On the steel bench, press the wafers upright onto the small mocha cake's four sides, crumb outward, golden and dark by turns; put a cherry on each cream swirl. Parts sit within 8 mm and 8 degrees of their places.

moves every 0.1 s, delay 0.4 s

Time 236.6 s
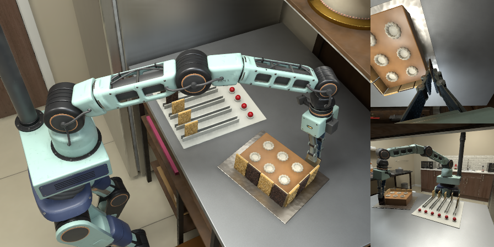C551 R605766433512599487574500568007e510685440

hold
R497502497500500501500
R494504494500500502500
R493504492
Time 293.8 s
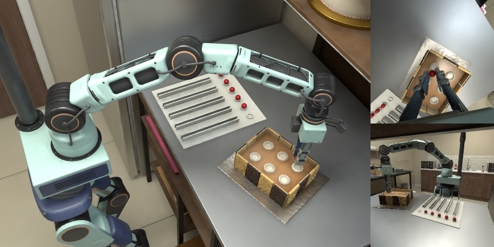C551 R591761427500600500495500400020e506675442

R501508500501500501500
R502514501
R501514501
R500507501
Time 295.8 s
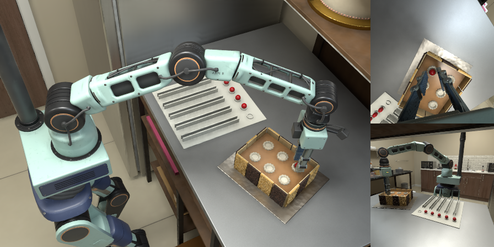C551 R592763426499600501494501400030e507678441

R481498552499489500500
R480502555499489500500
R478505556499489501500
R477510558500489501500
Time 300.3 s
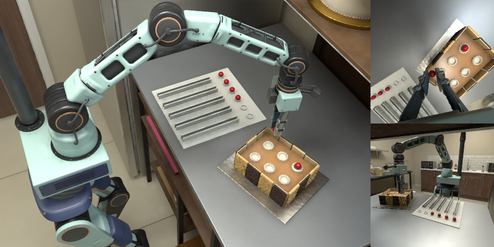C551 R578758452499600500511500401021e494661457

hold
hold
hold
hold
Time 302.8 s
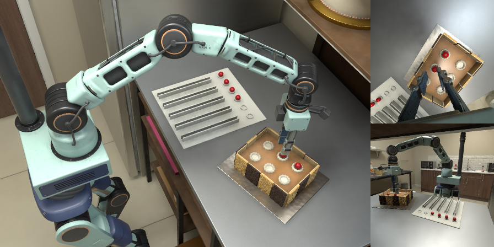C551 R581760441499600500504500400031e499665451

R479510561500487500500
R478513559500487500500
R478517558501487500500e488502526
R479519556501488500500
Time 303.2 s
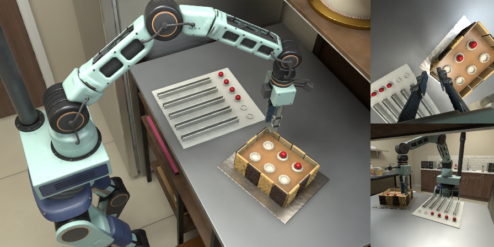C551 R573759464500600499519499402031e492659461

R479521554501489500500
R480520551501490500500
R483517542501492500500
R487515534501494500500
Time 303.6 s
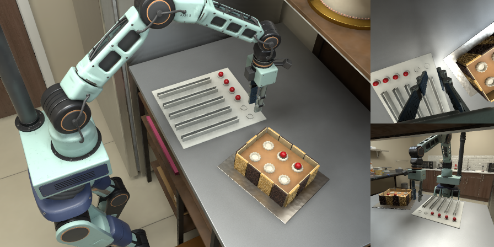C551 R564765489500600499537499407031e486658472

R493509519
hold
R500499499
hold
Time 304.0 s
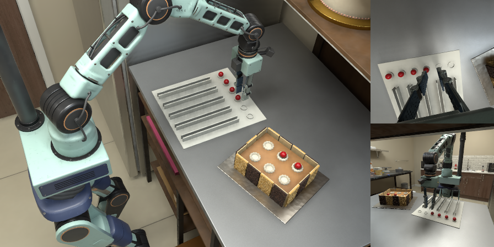C551 R556772508500600500549499413031e483662481

R500502500
R500511500500500501500
R500519499500500502500
R501518499
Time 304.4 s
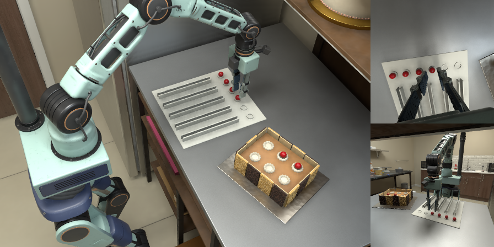C551 R555774512500600500551500414031e482663483

R501510500
hold
hold
R500500500500500500490
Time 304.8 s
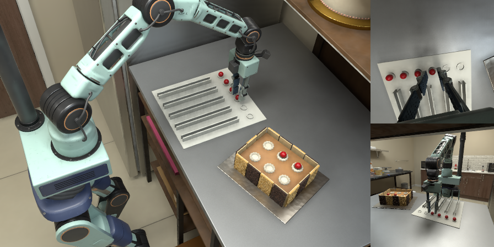C551 R555780512498600500551501414031e484666483

hold
hold
hold
hold
hold
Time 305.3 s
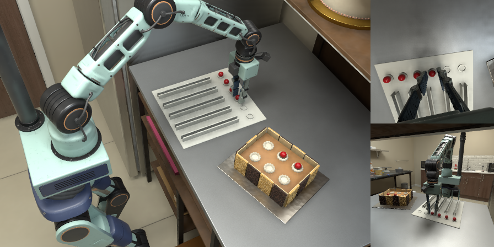C551 R555781512498600500551501414030e485667484

R500493500
R500486498
R502481488500502500500
R506479476500504500500
R509478464500507500500
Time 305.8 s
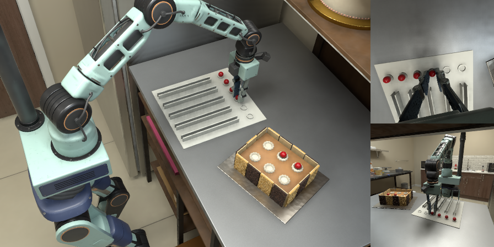C551 R555782512498600500551501414021e485667484

R511477455500509500500
R513476448500510500500
R514477445499510500500
R514480442499511500500e503490480
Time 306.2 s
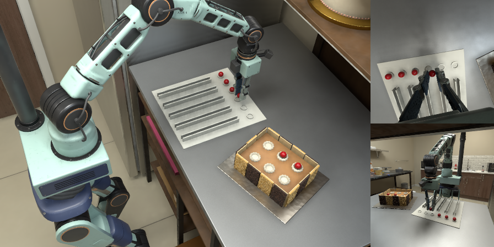C551 R556774508499600500548501412021e484663481

R515483441500512500500e505493480
R515486440500513500500
R515490439499513500500
R516494438499513500500
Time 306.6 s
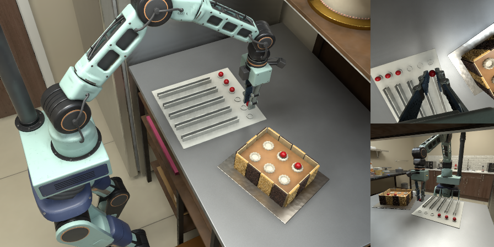C551 R561764486499600500535501406021e484656471

R516498439500512500500
R516502438500512500500
R516504442499511499500
R514506447499510499500
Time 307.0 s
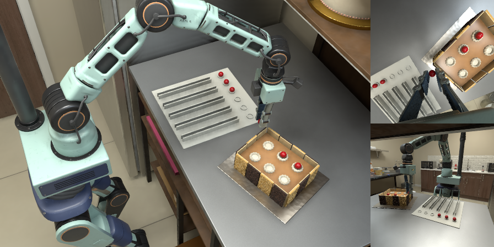C551 R568758460499600500517500401021e487654461

R513506452500509499500
R511506460500507500500
R508505469499506500500
R505503483
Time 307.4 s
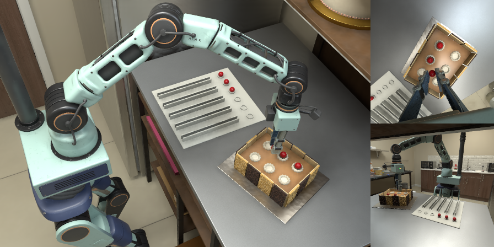C551 R574758437499600501501501400021e494658450

hold
hold
hold
hold
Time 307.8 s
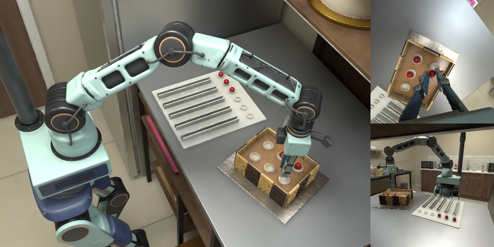C551 R579761416499600500488500401021e500664441

R500507500501500500500
R500513500
R500513500
R500508501
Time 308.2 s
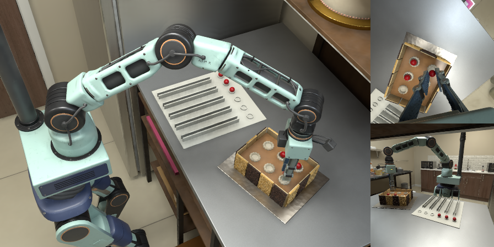C551 R580761415500600500487500401021e500664441

hold
hold
R501500500
hold
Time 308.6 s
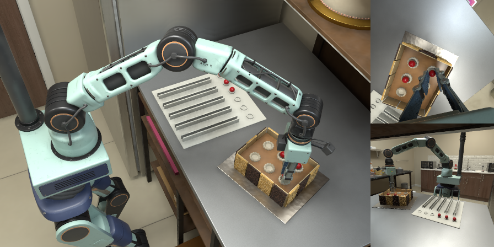C551 R580765415500600501487501401021e501666440

R500500500500500500510
hold
hold
hold
hold
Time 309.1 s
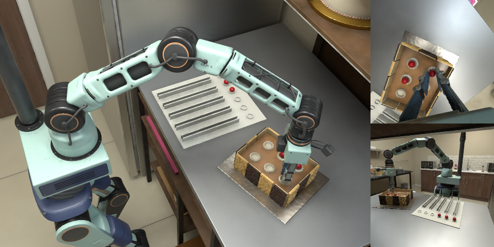C551 R580766415500600501487501401021e501666440

R500495500
R500486500
R498482507500499500500e495493506
R494485519500497500469e492490513
R492489531500494500500
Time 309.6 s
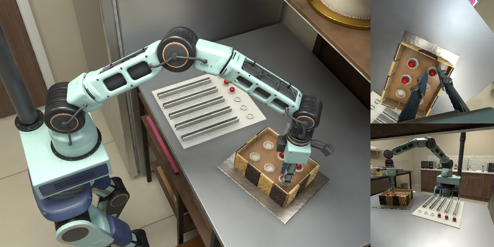C551 R580766415500600501487501401031e501666440

R489492540500492500500
R487495548499491500500
R485498554499490500500
R484500558500489500500
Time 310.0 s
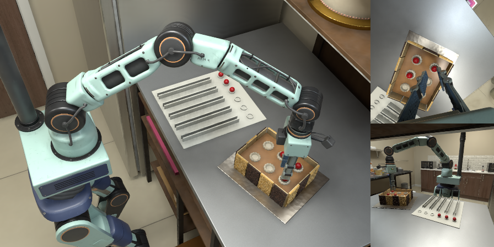C551 R579760419500600501489501401029e499663443

R483503560500489500500
R483505561500488500500
R484507561500487500500
R484509561500487500500e489500527
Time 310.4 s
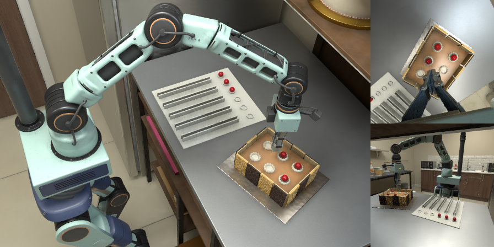C551 R573757438500600500502500400000e492656452

R483511561500487500500
R483514561500487500500
R484515559500488500531
R484516559500489501500
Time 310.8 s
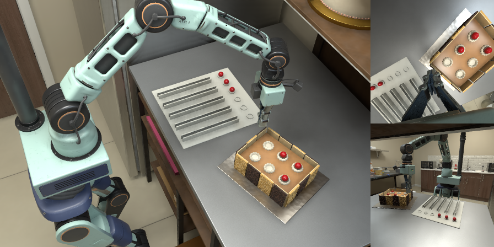C551 R567759461501600500518500402000e485653462

R484516557500489501500
R485516553501490500500
R487514548501491500500
R488513542501492500500
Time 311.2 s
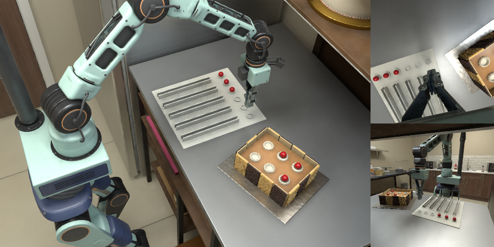C551 R559765490501600499539499408000e482655474

R491511533501494500500
R494507521501496500500
hold
hold
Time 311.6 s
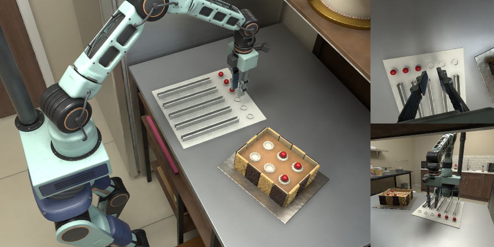C551 R553771511500600499550499414031e480661483

hold
R500500500
R500503500
R500512500500500501500
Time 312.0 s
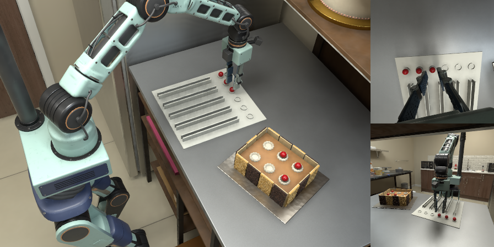C551 R550775523500600500557500418031e480664487

R501519500499500502500
R501517500
R500510501
hold
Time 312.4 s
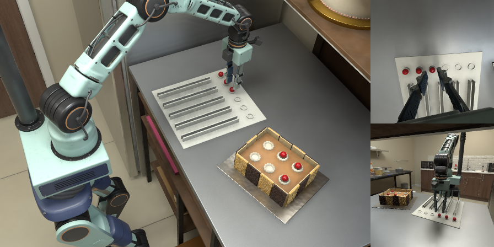C551 R550775523500600500557500418031e480664487

R500501500
R500500500501500500489
hold
hold
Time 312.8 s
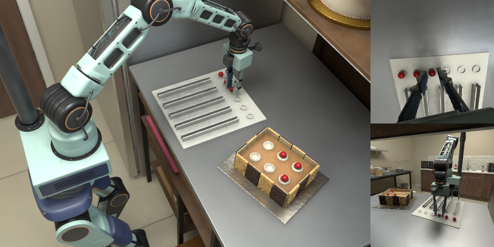C551 R550781523498600499557500418031e483669488

hold
hold
hold
R500493500
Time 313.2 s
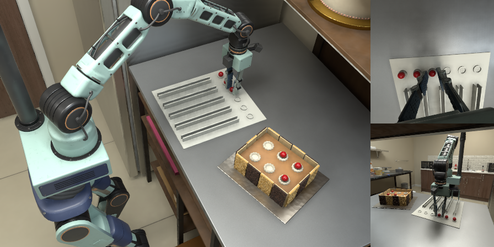C551 R550781523498600500557501418024e483668488

R501486498
R504480486500503500500
R508478471499506500500
R512476458500508500500e498482484
R515476450500509500500e499482480
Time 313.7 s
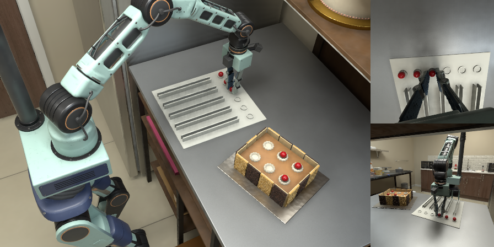C551 R550781523498600500557501418020e483668487

R516477446500511500500
R517479444499512500500
R518481442499512500500
R517484441500512500500
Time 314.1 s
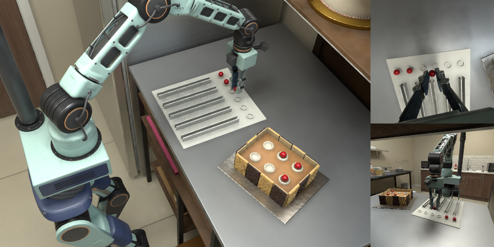C551 R552773515499600500552500415020e481661482

R518487441500513499500
R518490441499513500500
R516496444499511500500
R515502447500510499500
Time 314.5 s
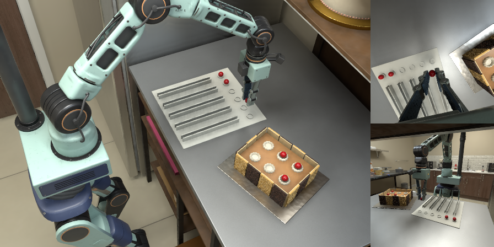C551 R560762488499600500535500407020e483655472

R513507454500508499500
R510509466500506500500
R506507481
hold
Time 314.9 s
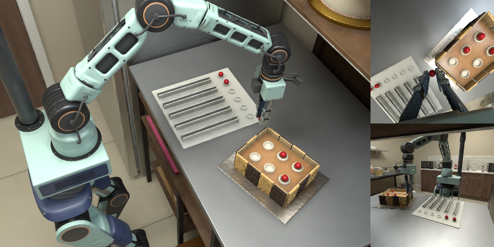C551 R568758463499600500518500402020e487654462

hold
hold
hold
R500508499499501501500
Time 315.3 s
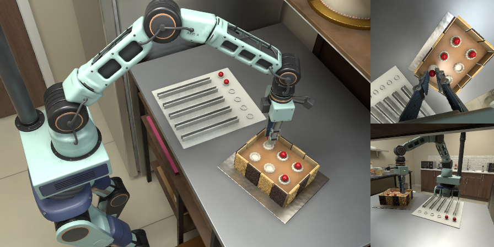C551 R572761448500600501508501400020e492657455

R500515499
R500514500500500501500e505507504
R500507500
R499503500
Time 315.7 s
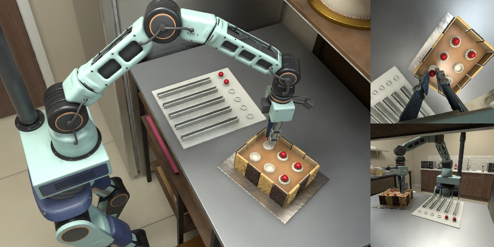C551 R572761448500600500509500400020e492657455

R500501500
hold
hold
R500500500500500500510
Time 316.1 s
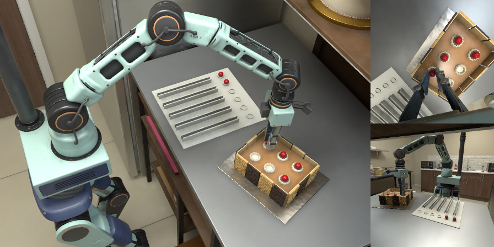C551 R572766447498600500508500400020e494659457

hold
hold
hold
R500498500
R500491500
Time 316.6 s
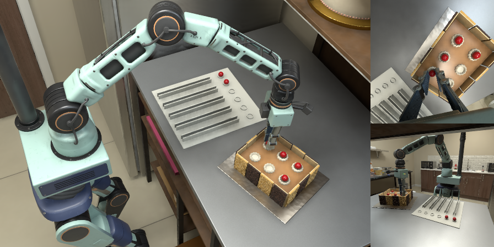C551 R572766447499600500508500400020e494659457

R499484502
R497483512500498500500
R494486525500496500500
R490492538500493500500
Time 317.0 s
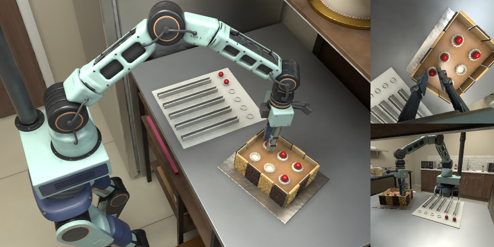C551 R572766447499600500508500400030e494659457

R486498547500491500500
R484504553501490500500
R482507558501489500500
R481510561500488500500
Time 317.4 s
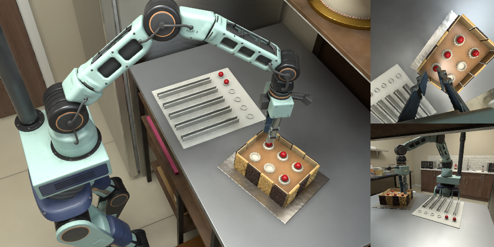C551 R571759453499600500511500401030e490656458

R481511561500487500500
R481514560500486500500e490508526
R482515559500487499500
R482515559500488499500
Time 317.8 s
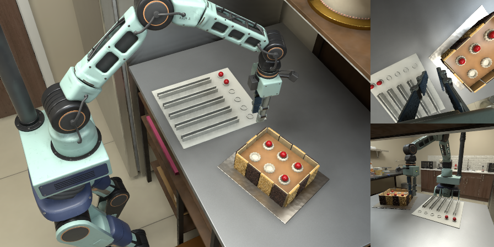C551 R564760475499600501525501403030e485654466

R481515559501488500500
R482515556501489500500
R483514551500490500500
R486512542500492499500
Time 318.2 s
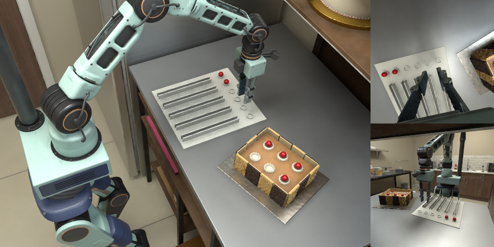C551 R556766500500600500544500410030e481657477

R490509532501494499500
R494505518501497500500
R498501506
hold
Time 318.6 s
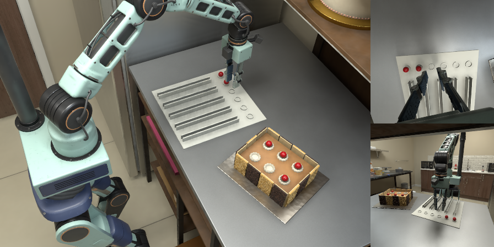C551 R548772525500600499558500419030e479664487

hold
hold
R500511500500500501500
R500521500
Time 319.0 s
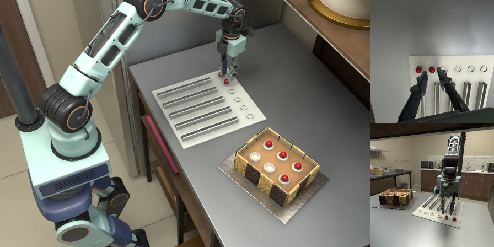C551 R545775533500600500563500422030e478667491

R501519500500499501500
R501510500
R501503500500500500500
hold
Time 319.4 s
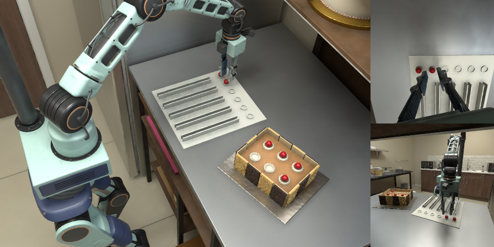C551 R545776533500600500562500422030e479668491

hold
R500500499500500500490
hold
R500500500
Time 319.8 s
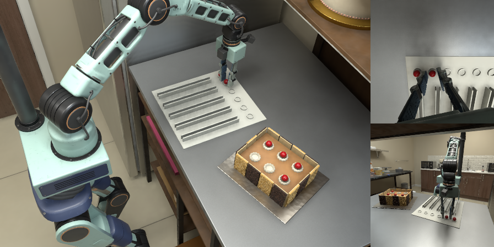C551 R545782533499600500563501422030e480671492

hold
hold
hold
R500493500
